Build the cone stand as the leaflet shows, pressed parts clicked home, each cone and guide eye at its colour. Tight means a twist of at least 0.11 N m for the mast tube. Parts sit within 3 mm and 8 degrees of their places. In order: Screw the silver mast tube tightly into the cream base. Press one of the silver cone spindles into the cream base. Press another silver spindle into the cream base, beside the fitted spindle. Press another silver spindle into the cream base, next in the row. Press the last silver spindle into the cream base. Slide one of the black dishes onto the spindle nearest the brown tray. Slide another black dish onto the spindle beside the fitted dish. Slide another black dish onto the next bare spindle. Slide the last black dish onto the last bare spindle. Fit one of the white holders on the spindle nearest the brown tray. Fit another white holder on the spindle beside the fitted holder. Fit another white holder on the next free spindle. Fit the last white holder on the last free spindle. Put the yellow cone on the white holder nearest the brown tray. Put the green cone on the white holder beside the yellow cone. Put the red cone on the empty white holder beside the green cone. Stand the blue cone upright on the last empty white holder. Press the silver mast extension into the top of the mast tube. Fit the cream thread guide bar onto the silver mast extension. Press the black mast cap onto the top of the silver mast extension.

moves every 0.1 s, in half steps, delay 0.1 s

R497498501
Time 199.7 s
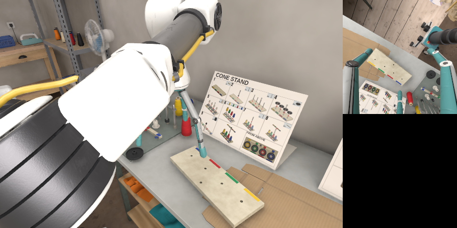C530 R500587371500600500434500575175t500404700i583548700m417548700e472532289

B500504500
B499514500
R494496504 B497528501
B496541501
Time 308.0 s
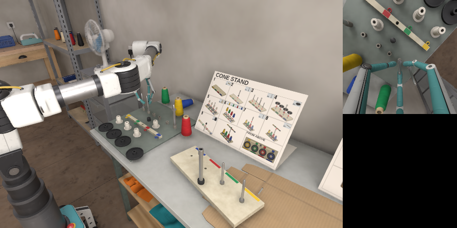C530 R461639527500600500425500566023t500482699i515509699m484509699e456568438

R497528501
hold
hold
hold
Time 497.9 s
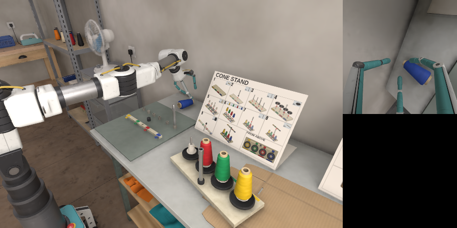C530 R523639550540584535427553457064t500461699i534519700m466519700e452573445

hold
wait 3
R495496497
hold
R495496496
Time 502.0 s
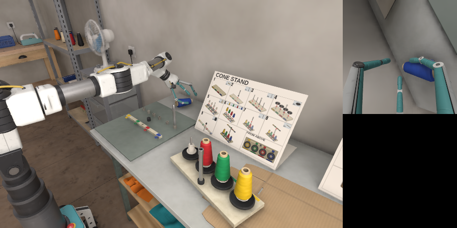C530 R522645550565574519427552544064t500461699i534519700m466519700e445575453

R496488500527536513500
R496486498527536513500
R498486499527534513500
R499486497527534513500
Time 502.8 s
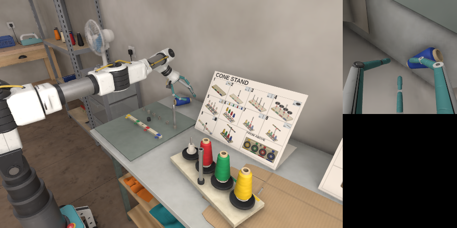C530 R522642551559579517448521583064t500461699i534519700m466519700e443574456

R497488496529530518500
R500486496530528521500
R500486496530528521500
R500486496530524521500
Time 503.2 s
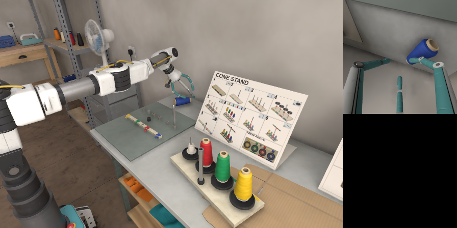C530 R522641550553582521463500593064t500461699i534519700m466519700e445573454

R497488496526522519500
R498490495521518517500
R496492498515512514500
R496492498513510511500
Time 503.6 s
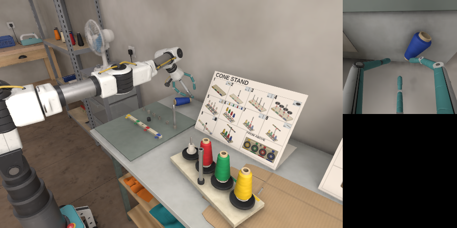C530 R522639550546584527477482596064t500461699i534519700m466519700e448573450

R497494496512508508500
hold
hold
hold
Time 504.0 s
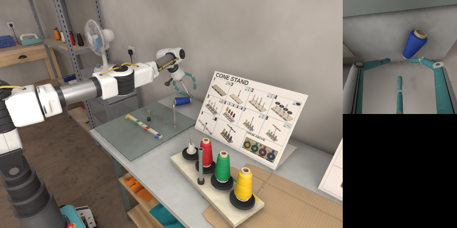C530 R522639551543585531483474595064t500461699i534519700m466519700e450574448

hold
R493480501
R491466505500498500500
R491464505500488496500
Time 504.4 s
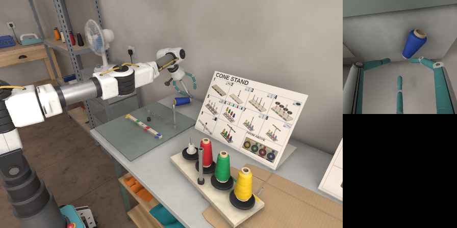C530 R522638551543585531483474595064t500461699i534519700m466519700e450574448

R492476503499478488500
R494488499497468483500
R492494498496464480500
R492494498495460478500
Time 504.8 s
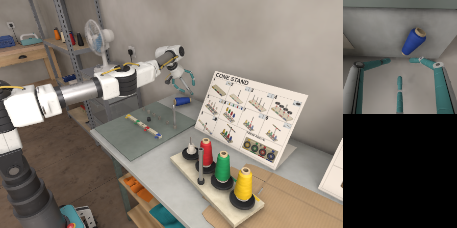C530 R522634552544582536469476592064t500461699i534519700m466519700e452573444

R494494499493460477500
R493494501492460479500
R493494501491460478500
R495496502488460479500
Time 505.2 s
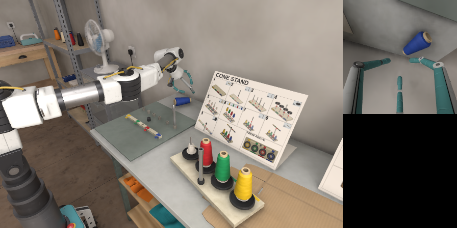C530 R521633552545578544443487581064t500461699i534519700m466519700e457575436

R495496502488460479500
R494496504485460480500
R494494504484462479500
R494494504484462479500
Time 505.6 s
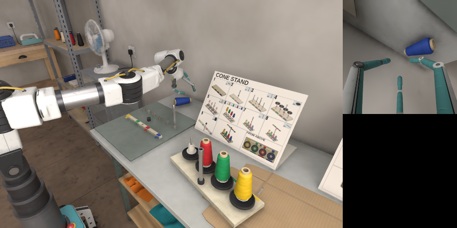C530 R521633553544576548427499568064t500461699i534519700m466519700e458575434

R494494504482462478500
R494494504481464480500
R494494504479464479500
R493494505476464480500
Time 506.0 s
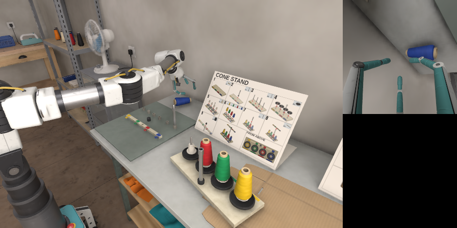C530 R520632554543576549415516549064t500461699i534519700m466519700e458575433

R493496505476466480500
R493496505474466481500
R494494504474468481500
R493494505472468480500
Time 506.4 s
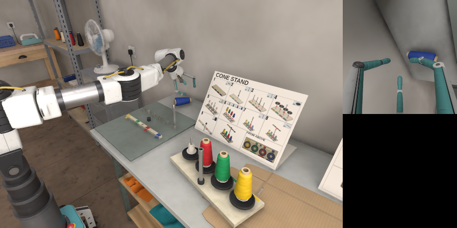C530 R520632555542578547409532527064t500461699i534519700m466519700e457574436

R493494505471470482500
R493496505469470481500
R493498505468472483500
R493498505468474483500
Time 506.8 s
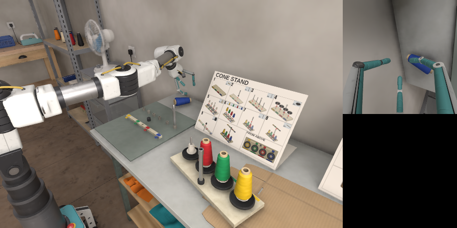C530 R519632555542581540411546501064t500461699i534519700m466519700e453571444

R493498505472478484500
R492508507479484488500
R490522506486490491500
R491530505
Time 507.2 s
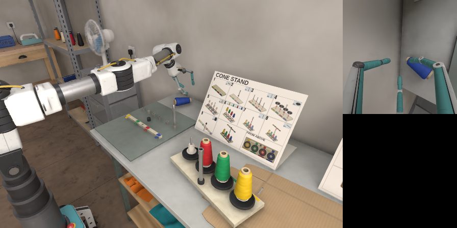C530 R519633556544583534415551485064t500461699i534519700m466519700e448570450

R495528502
R496518498
R496512498
hold
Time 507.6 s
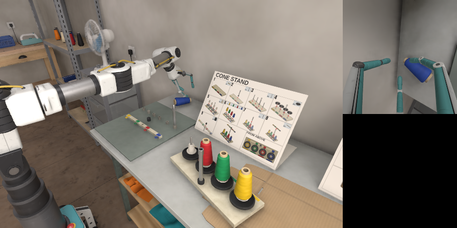C530 R518638557545583532416552483064t500461699i534519700m466519700e447572452

hold
hold
hold
R495504496501498503500
R498512495504496506500
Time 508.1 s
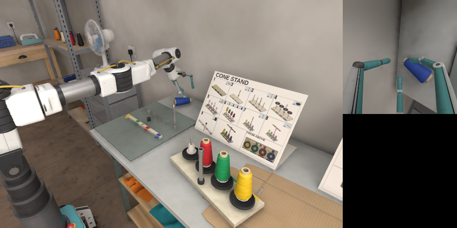C530 R518639557545583533416552483064t500461699i534519700m466519700e447573452

R500522491505496509500
R502530492505496507500
R499536493
R497540496501498503500
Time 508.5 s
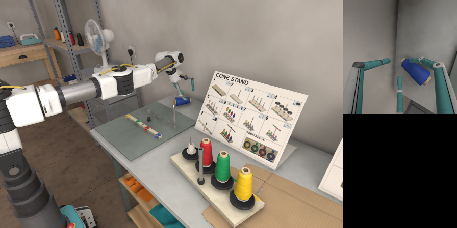C530 R519643556541584536414549482064t500461699i534519700m466519700e448575450

R495540497
R494534499
R495522497
hold
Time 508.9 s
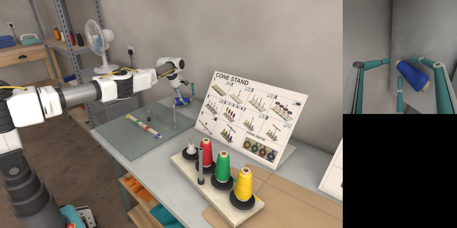C530 R518650556539585536414548482064t500461699i534519700m466519700e447579451

hold
hold
R495480497497500496500
R495464496496500494500
R494446495495500493500
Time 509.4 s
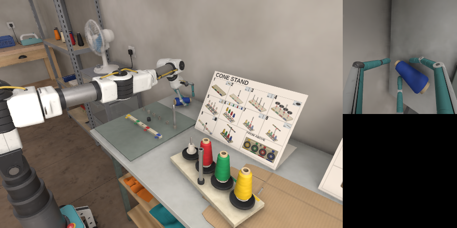C530 R519651556540585536414548482064t500461699i534519700m466519700e447580451

R494444495493500492500
R493450497493502492500
R492462498
R493474497495500496500
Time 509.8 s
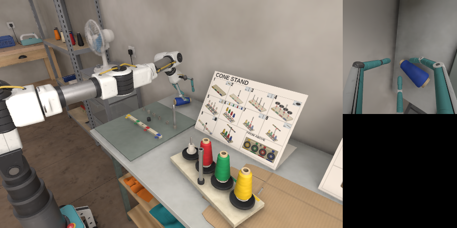C530 R519642555544584533416551480064t500461699i534519700m466519700e448575451

R497480496
hold
hold
hold
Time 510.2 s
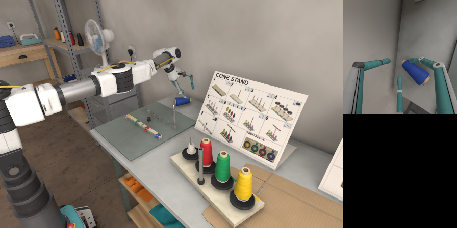C530 R519639555545584531417552479064t500461699i534519700m466519700e448573451

hold
R496510503504502502500
R497526507508502502500
R497542505
R498548504504502500500
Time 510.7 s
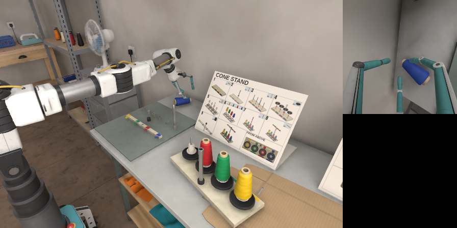C530 R518641555545584532417552481064t500461699i534519700m466519700e447574451

R497544501
R494542499
R494526499
hold
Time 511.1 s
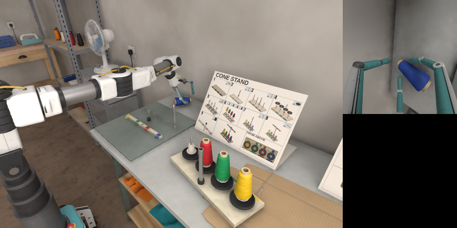C530 R519649556545583533417552482064t500461699i534519700m466519700e446578452

hold
R496498498
hold
hold
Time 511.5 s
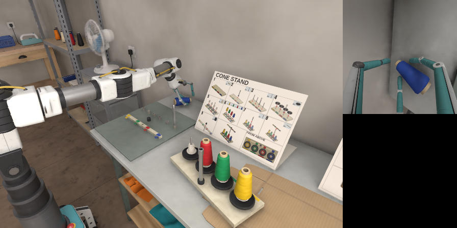C530 R519651556545583533417552482064t500461699i534519700m466519700e446579452

hold
Ri498499501m502499501
Ri496498500m504498500
Ri495498500m505497500
Ri495497499m505497499
